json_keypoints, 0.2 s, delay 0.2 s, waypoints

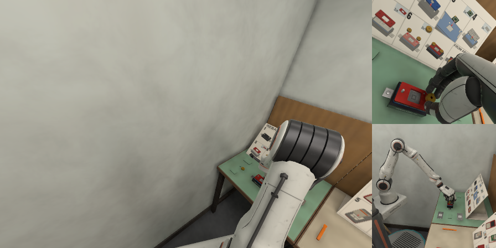R 408 -466 73, 0 -3 -100, 20 -98 3, 15, tips 22 47 176, 34 83 177, 8 83 178, -14 60 80, -31 60 72. Base. Camera 29 139 840, 82 -14 -56, -17 -99 0
{"arm": {"points": [408.2, -461.5, 192.8, 404.8, -448.4, 72.3, 411.7, -482.8, 73.5], "thumb": [21.5, 46.8, 175.8], "index": [33.9, 83.4, 177.4], "middle": [8.4, 83.1, 177.5], "ring": [-14.2, 60.1, 79.9], "little": [-31.2, 59.6, 72.0]}, "base": [0.0, 0.0, 0.000]}

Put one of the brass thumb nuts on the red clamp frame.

{"arm": {"points": [407.6, -462.5, 185.8, 406.3, -454.9, 65.6, 410.4, -475.6, 66.1], "thumb": [22.5, 59.4, 172.2], "index": [33.0, 78.2, 176.4], "middle": [8.8, 78.4, 175.4], "ring": [-14.4, 60.4, 79.7], "little": [-30.4, 59.0, 72.5]}, "base": [0.4, 0.1, 0.000]}
